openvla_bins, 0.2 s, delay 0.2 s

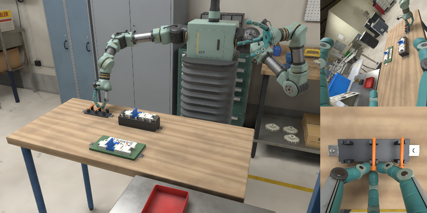R -329 -5 1495, -13 99 10, -63 -16 76, 9, tips 0 -15 147, 11 7 147, -8 5 147. L 393 -299 1201, -98 18 -8, -10 -7 99, 142, tips 0 82 147, 71 -41 147, -71 -41 147. Base. Camera 1571, -1 -90 -43

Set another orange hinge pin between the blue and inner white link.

128 127 128 128 128 128 0 128 133 126 121 124 124 132 125 124 128 128 128 128 128 128 255 128 128 128 128 128 128 128 128 128 128 128 128
